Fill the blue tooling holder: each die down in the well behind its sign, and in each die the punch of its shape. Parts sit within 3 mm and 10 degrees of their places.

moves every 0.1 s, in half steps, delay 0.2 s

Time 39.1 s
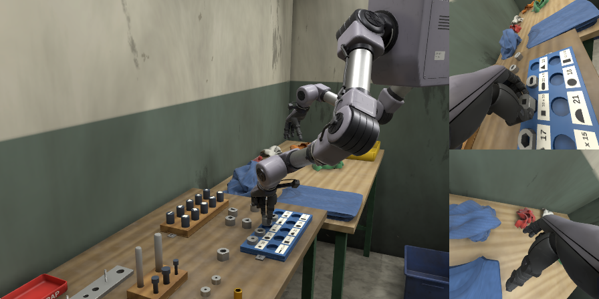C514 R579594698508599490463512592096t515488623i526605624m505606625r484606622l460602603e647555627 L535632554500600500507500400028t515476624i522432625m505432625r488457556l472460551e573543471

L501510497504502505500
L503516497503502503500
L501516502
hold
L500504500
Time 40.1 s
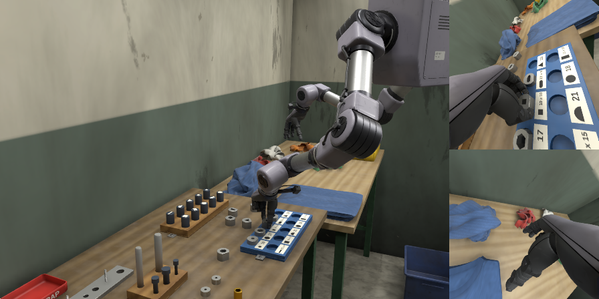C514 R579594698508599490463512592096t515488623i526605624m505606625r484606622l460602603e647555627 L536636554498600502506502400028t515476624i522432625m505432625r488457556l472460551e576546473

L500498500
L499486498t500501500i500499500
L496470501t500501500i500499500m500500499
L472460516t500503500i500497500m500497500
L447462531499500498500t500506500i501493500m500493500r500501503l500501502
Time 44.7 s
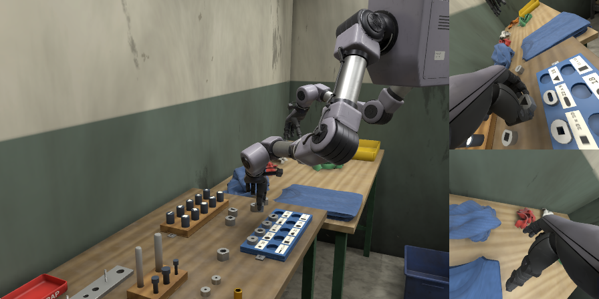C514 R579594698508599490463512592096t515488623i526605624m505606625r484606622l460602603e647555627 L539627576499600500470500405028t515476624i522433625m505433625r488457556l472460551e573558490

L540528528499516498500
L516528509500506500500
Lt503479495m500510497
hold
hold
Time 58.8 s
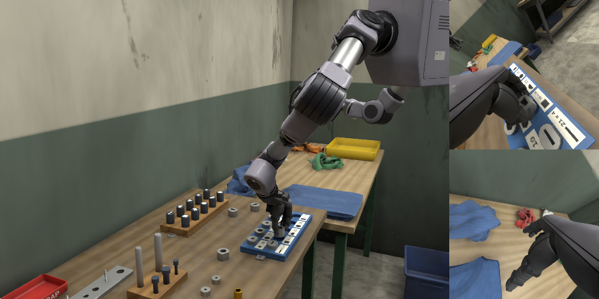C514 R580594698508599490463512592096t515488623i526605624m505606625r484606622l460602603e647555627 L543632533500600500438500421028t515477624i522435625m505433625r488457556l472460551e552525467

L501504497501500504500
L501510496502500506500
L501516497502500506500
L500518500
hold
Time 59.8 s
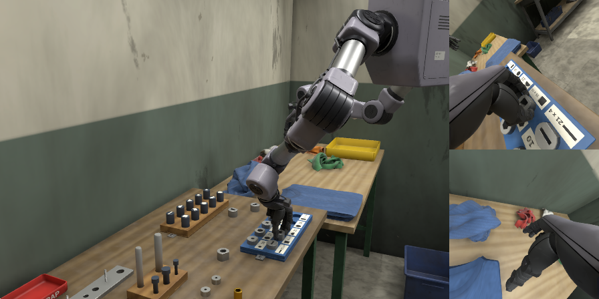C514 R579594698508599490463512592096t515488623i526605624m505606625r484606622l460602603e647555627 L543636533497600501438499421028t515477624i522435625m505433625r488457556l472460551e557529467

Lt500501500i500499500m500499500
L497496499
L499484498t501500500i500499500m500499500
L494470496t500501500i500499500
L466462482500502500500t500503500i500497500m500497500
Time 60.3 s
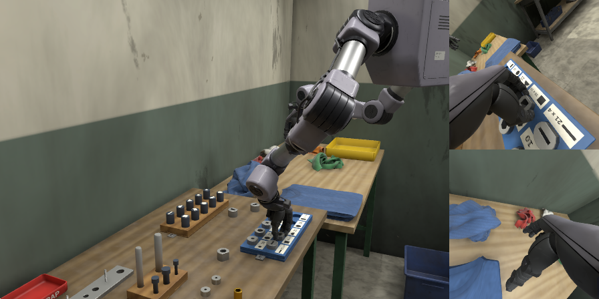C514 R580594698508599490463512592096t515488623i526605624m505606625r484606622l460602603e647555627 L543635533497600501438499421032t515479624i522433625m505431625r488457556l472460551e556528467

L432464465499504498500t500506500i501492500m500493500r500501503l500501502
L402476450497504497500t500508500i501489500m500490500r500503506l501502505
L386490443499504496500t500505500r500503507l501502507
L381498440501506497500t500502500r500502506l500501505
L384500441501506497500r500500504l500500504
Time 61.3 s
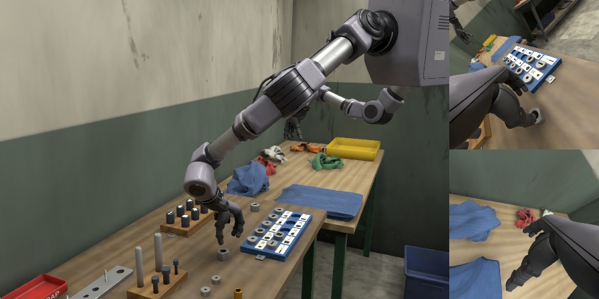C514 R579594698508599490463512592096t515488623i526605624m505606625r484606622l460602603e647555627 L499630510500600501433501425050t515486624i523421625m505421625r489460566l473462559e537525481

hold
hold
hold
hold
hold
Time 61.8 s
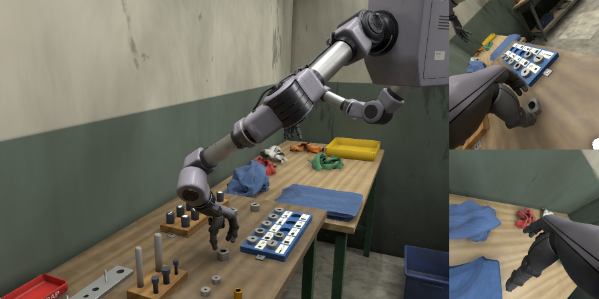C514 R579594698508599490463512592096t515488623i526605624m505606625r484606622l460602603e647555627 L498632510500600500433500426050t515486624i523421625m505421625r489460566l473462559e537529483

L499518498t500496500i500503500m500504500
L499536498500502500500t500495500i500505500m500505500
L503542501t500495500m500505500
L503534501t500495500i500505500m500505500
L500518500t500496500i500505500m500505500
Lt500496500i500505500m500505500
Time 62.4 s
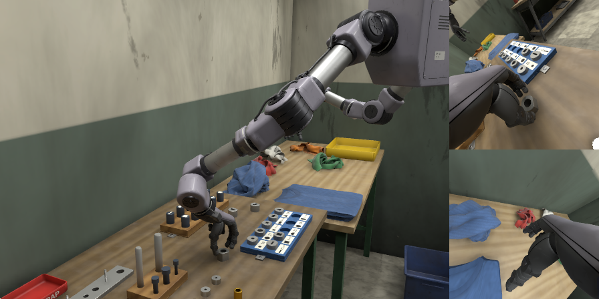C514 R580594698508599490463512592096t515488623i526605624m505606625r484606622l460602603e647555627 L499638510500600500433500426041t515481624i523426625m505426625r489460566l473462559e539537489

Lt500496500i500505500m500505500
Lt500496500i500505500m500505500
Lt500499500i500501500m500501500
Lt500491498i500503499m500504498r500500499l500500499
Lt501483496i500507498m500507497r500500497l500500497
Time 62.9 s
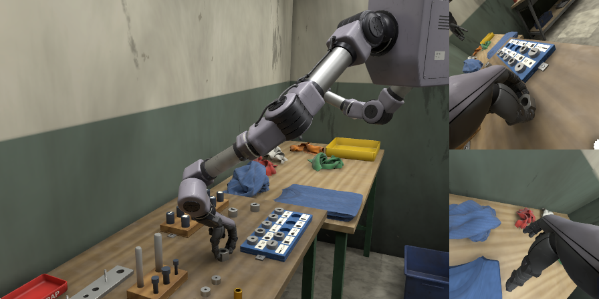C514 R579594698508599490463512592096t515488623i526605624m505606625r484606622l460602603e647555627 L499640510500600500433500426030t515477625i522432625m505432625r489460565l473462559e539538490

Lt502478494i499510497m500510496
Lr500500497
Lt502478494i499511497m500511496r500500497l500500498
Ll500500498
Lr500500497l500500498
L500498500r500499497l500499498
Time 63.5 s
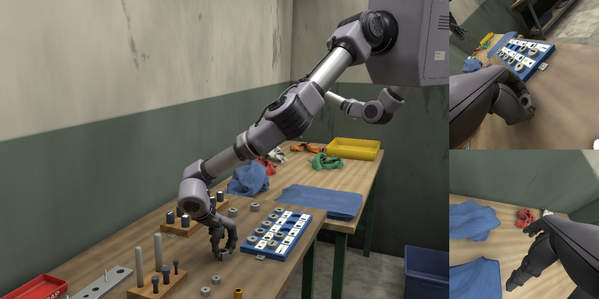C514 R579594698508599490463512592096t515488623i526605624m505606625r484606622l460602603e647555627 L499640510500600500433500426028t515476624i522432625m505432625r489460561l473462555e539538490

L500486500
L500470500r500499498l500499498
L510450511500496500500
L532438529500490500500
L559450553500484500500r500499499l500499499
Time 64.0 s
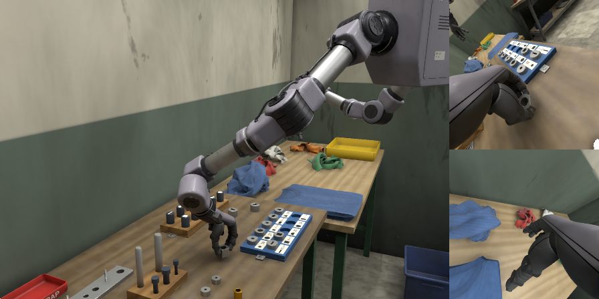C514 R579594698508599490463512592096t515488623i526605624m505606625r484606622l460602603e647555627 L499634511499600500433499425028t515476624i522432625m505432625r488459557l473461552e538531484

L584470574501480497500
L598486586501476497500
L598496584502472499500
L593500582502472499500
L593500584502472499500
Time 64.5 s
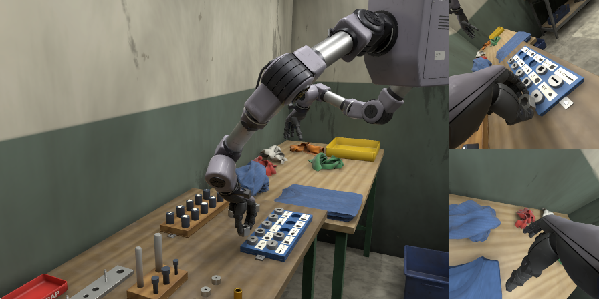C514 R579594698508599490463512592096t515488623i526605624m505606625r484606622l460602603e647555627 L519627528500600499448499415028t515476624i522432625m505432625r488458556l472460551e536513474

L589500583502474499500
L589498583503474501500
L587500584503474501500
L587500584501474502500
L577506574500480500500
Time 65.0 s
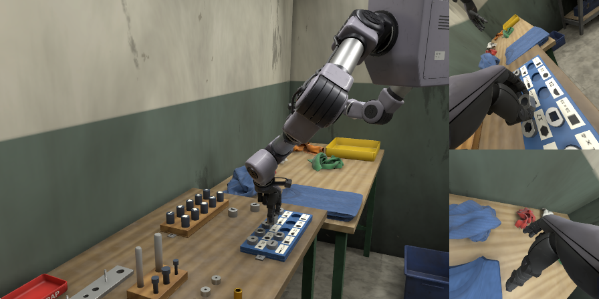C514 R579594698508599490463512592096t515488623i526605624m505606625r484606622l460602603e647555627 L543627549500600500469500405028t515476624i522432625m505432625r488458556l472460551e561532467

L564514562500484500500
L538522535
L518528515
L503522501501500502500
hold
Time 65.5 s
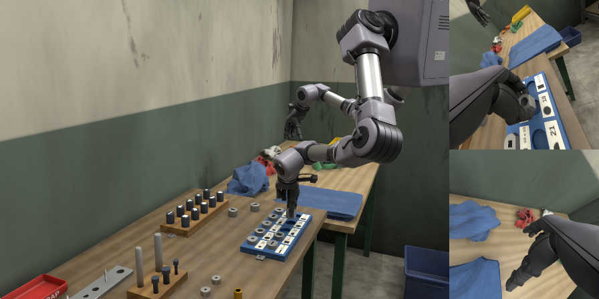C514 R579594698508599490463512592096t515488623i526605624m505606625r484606622l460602603e647555627 L557632562500600500481500402028t515476624i522432625m505432625r488458556l472460551e590551476

hold
hold
L499504498500498500500
L499510498498496501500
L499516498
L500516500
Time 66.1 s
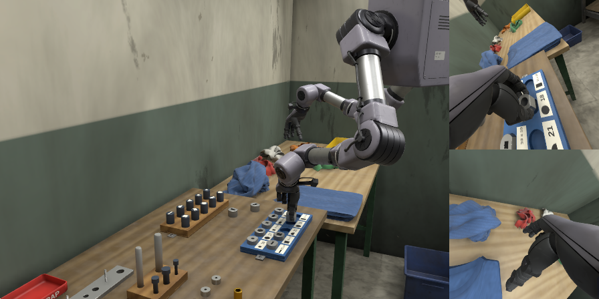C514 R579594698508599490463512592096t515488623i526605624m505606625r484606622l460602603e647555627 L557633562500600500482500402028t515476624i522432625m505432625r488458556l472460551e592552477

L500510500t503479494r500499499l500499499
hold
hold
hold
L499506498t501489498i500506499m500506499
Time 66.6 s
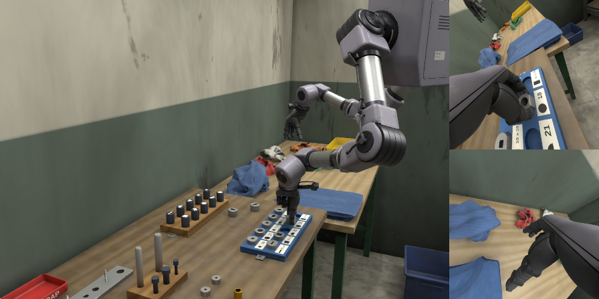C514 R579594698508599490463512592096t515488623i526605624m505606625r484606622l460602603e647555627 L557636562499600499483499402028t515476624i522432625m505432625r488457555l472459551e593553479

L499510498t499500500i500501500m500501500
L500508500t500501500i500499500m500499500
L500498500
L500484500t501500500i500499500m500499500
L494470502501496502500t500501500i500499500m500499500
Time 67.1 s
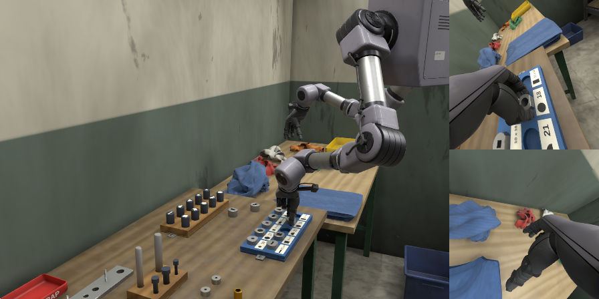C514 R579594698508599490463512592096t515488623i526605624m505606625r484606622l460602603e647555627 L557637562499600499483499402032t515478625i522431625m505431626r488457555l472459551e593554479

L467464516501474502500t500504500i500495500m500495500r500500501l500500501
L435464533500450500500t500507500i501492500m500491500r500502505l500501504
L411474548502428499500t500507500i501492500m500492500r500501505l501503505
L402488554502414499500r500501505l501502506
L402498554500406500500r500501505l500502505
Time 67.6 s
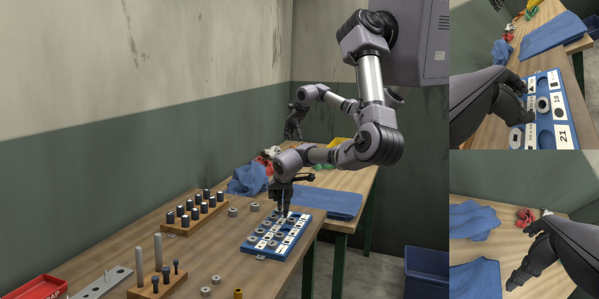C514 R579594698508599490463512592096t515488623i526605624m505606625r484606622l460602603e647555627 L546629567499600500513500401045t515484625i523423625m505423626r488458559l472461554e591555481

L404500553501406502500i500499500r500501505
L402500554501404502500r500501504
L402500554501406502500l500500501
L404502553499416503500
L413504548499430503500
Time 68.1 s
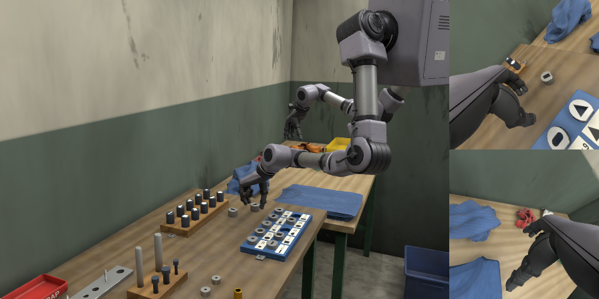C514 R579594698508599490463512592096t515488623i526605624m505606625r484606622l460602603e647555627 L518629582501600501586500449050t515486625i523421625m505421626r489460566l473463559e592568505

L438512535498452501500
L466518518498474501500
L487516505
L496508501
hold
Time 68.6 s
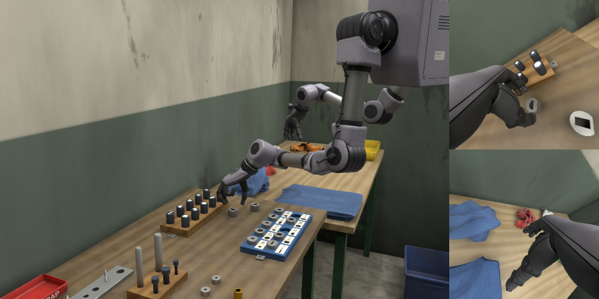C514 R579594698508599490463512592096t515488623i526605624m505606625r484606622l460602603e647555627 L507632588500600500597500476050t515486625i523421625m505421626r489460566l473462559e585571523

hold
L500518500t500498500i500502500m500502500
L500534500t500495500i500505500m500506500
L500540500t500495500
L500530500t500495500i500505500m500506500
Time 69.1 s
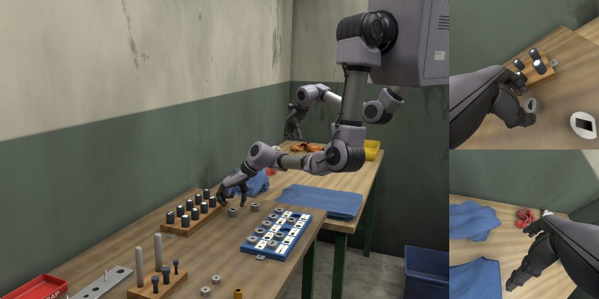C514 R579594698508599490463512592096t515488623i526605624m505606625r484606622l460602603e647555627 L507635588500600500597500476046t515484625i523423625m505423626r489460566l473462559e586571524

L500518500t500495500i500505500m500506500
Lt500496500i500505500m500506500
Lt500495500i500505500m500506500
L500500500t500495500i500505500m500500499
Lt500500499i500505500
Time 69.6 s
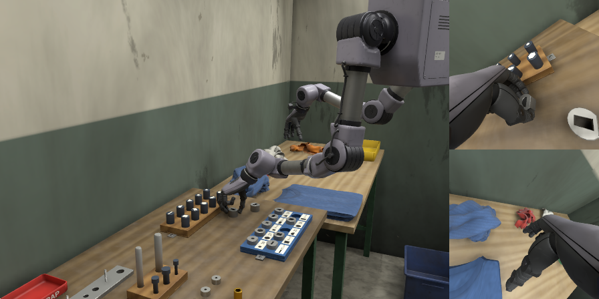C514 R579594698508599490463512592096t515488623i526605624m505606625r484606622l460602603e647555627 L507639588500600500597500476032t515478625i522430625m505431626r489460566l473462559e585571525

Lt500494498i500502499m500505498
Lt501486497i500505499m500510498r500500498l500500498
Lt501482496i500506498r500500497
Ll500500497
Li499507498m500508497r500500497
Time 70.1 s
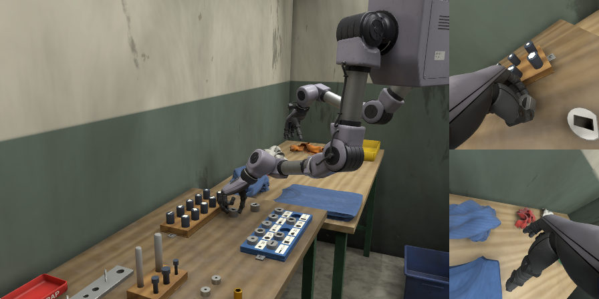C514 R579594698508599490463512592096t515488623i526605624m505606625r484606622l460602603e647555627 L507640588500600500597500476029t515477624i522432625m505433626r489460564l473462558e585571525

Lm500509497r500500497l500500498
Lt502483496l500500498
L500498500t502482496r500500497l500500498
L502484499500504500500l500500498
L506466494500510500500t502481495i499508498m500510496r500499497l500499498
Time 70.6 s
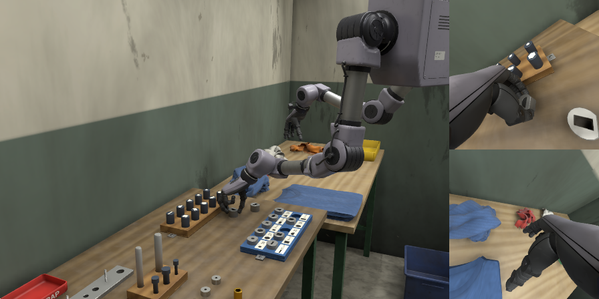C514 R579594698508599490463512592096t515488623i526605624m505606625r484606622l460602603e647555627 L507639588500600500597500476029t515477624i522433625m505433626r489460560l473462555e585571525

L525450474500526500500t502480495m500511496l500499498
L549444453500544500500r500499498l500499498
L573456430500562500500t502478494i499510497m500512495r500499499
L588470418500576500500r500499499l500499499
L594486412500584500500r500499499
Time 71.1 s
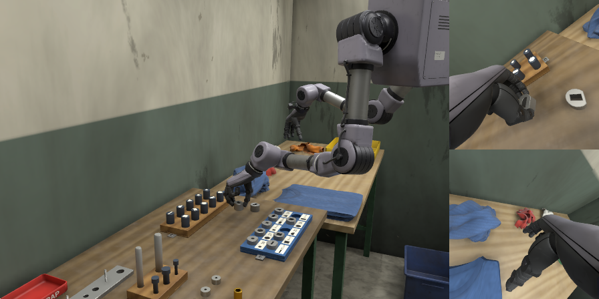C514 R579594698508599490463512592096t515488623i526605624m505606625r484606622l460602603e647555627 L516629580500600500586500449028t515476624i522433625m505433626r488458557l473461552e590568506

L594494412501586497500i499509498l500499499
L595498409501584497500
L592500412501576497500
L583506422501562497500
L568514435499548498500
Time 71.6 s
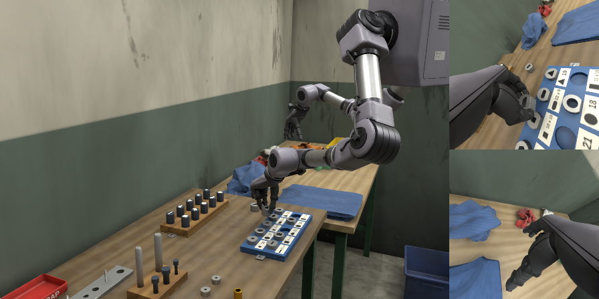C514 R579594698508599490463512592096t515488623i526605624m505606625r484606622l460602603e647555627 L543627555499600500525500403028t515476624i522433625m505433625r488457556l472460551e587546471

L541524460499528498500
L517530483502512499500
L503522497502504499500
hold
hold
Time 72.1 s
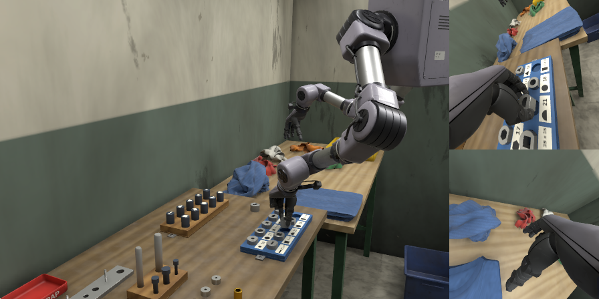C514 R580594698508599490463512592096t515488623i526605624m505606625r484606622l460602603e647555627 L550632548500600501507501400028t515476624i522433625m505433625r488457556l472460551e586540466

hold
L499506498497494499500
L497512499497490497500
L498516501
L498516501
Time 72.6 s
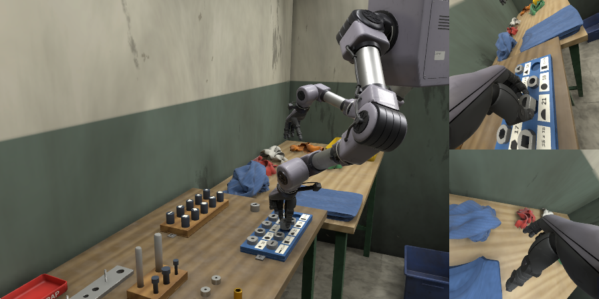C514 R580594698508599490463512592096t515488623i526605624m505606625r484606622l460602603e647555627 L550634547501600499511499401028t515476624i522433625m505433625r488457556l472460551e587541466

L500510500
hold
L500500500
hold
L500502500t502483496i499507498m500509497
L500506500t501494499i500502499m500503499
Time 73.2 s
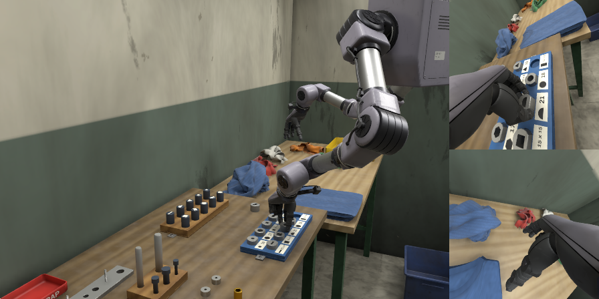C514 R579594698508599490463512592096t515488623i526605624m505606625r484606622l460602603e647555627 L550636547501600499511499401028t515476624i522433625m505433625r488457556l472460551e588542468

L500510500t500501500i500499500m500499500
hold
L500498500t500501500i500499500
L499486498m500499500
L497474503t500502500i500497500m500497500
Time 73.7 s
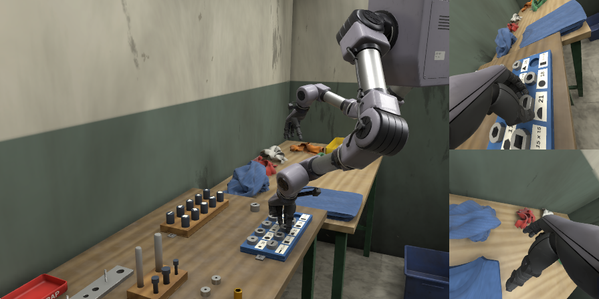C514 R579594698508599490463512592096t515488623i526605624m505606625r484606622l460602603e647555627 L550637548501600499512499401032t515479625i522431625m505431625r488457556l472460551e588543468

L488464526500496500500t500506500i501493500m500491500r500501503l500501502
L479462554500490500500t500508500i501491500m500490500r500502506l501502505
L467474588500486500500t500505500r500502508l501502506
L457488606501484502500l500501505
L451496619501480502500r500501504l500500504
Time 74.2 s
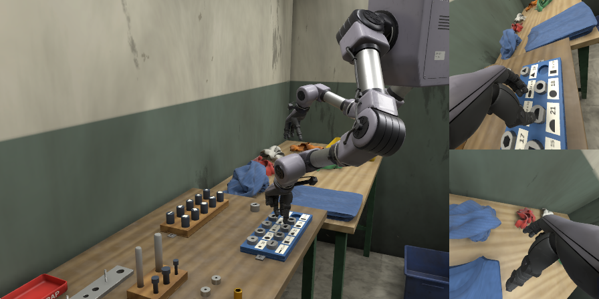C514 R579594698508599490463512592096t515488623i526605624m505606625r484606622l460602603e647555627 L546629557501600499517499401048t515485625i523422625m505421625r489459561l473462555e587547472

L453498619501478502500
L453498619501478502500r500500502
L454500616501480502500l500500501
L459500601501484502500
L467504582500488500500
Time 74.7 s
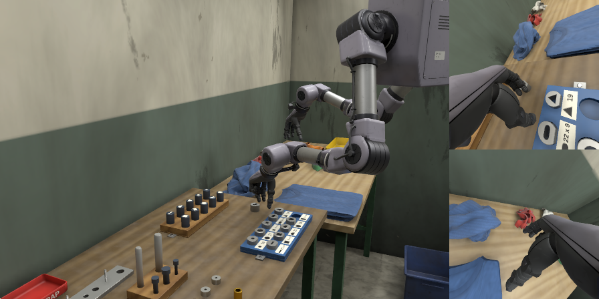C514 R579594698508599490463512592096t515488623i526605624m505606625r484606622l460602603e647555627 L532629590500600500536500407050t515486625i523421625m505421625r489460566l473462559e591567503

L478512552
L488518527501498502500
L497514510501498502500
hold
hold
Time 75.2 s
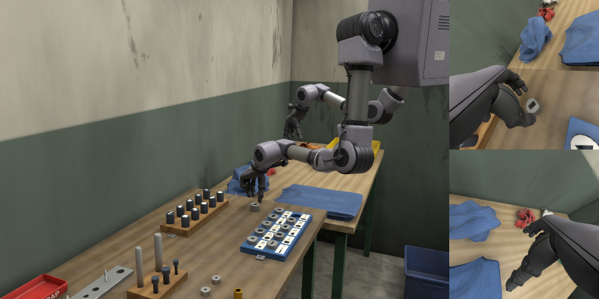C514 R579594698508599490463512592096t515488623i526605624m505606625r484606622l460602603e647555627 L529632601500600500540500408050t515486625i523421625m505421625r489460566l473462559e590571519

hold
hold
L499518498t500498500i500502500m500502500
L499536498t500495500i500505500m500505500
L500540500t500495500m500505500
L501532502t500495500i500505500m500505500
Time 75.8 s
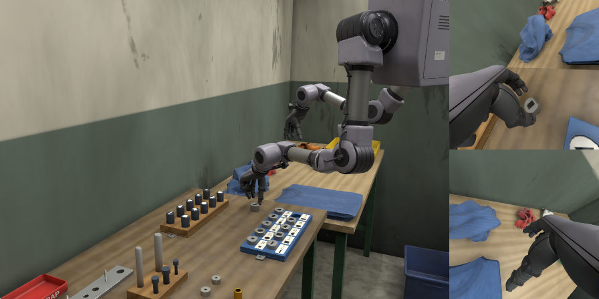C514 R579594698508599490463512592096t515488623i526605624m505606625r484606622l460602603e647555627 L529635600500600500541500409046t515484625i523423625m505423625r489460566l473462559e590571519

L498518501t500495500i500505500m500505500
Lt500496500i500504500m500505500
Lt500496500i500505500m500505500
Lt500495500i500504500m500505500
Lt500499500i500501500m500501500
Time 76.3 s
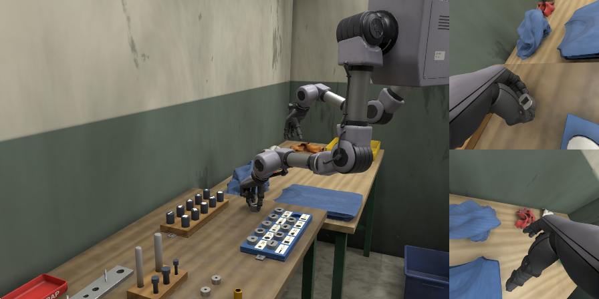C514 R579594698508599490463512592096t515488623i526605624m505606625r484606622l460602603e647555627 L528640600500600500541500409032t515478625i523430625m505431626r489460566l473462559e590571521

Lt500491498i500503499m500503498r500500499l500500499
Lt501483495i499507498m500507497r500500497l500500497
Lt502477493i499510497m500510496
Lt502479494r500500497
Li499511497m500511496r500500497l500500498
Ll500500498
Lr500500497l500500498
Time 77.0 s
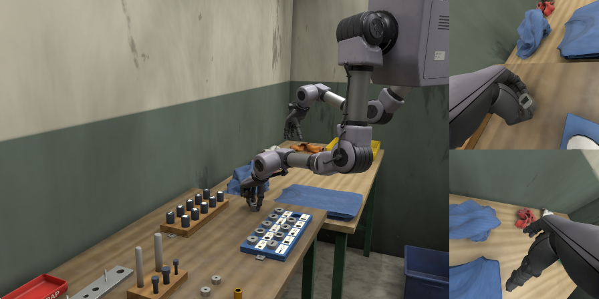C514 R579594698508599490463512592096t515488623i526605624m505606625r484606622l460602603e647555627 L528640600500600500541500409029t515475624i522431625m505431625r489460563l473462557e590571521

L500496500500502500500l500500498
L502482499500506500500r500499497l500499498
L507466495500512500500
L527448482500530500500
L551442465500552500500r500499498l500499498
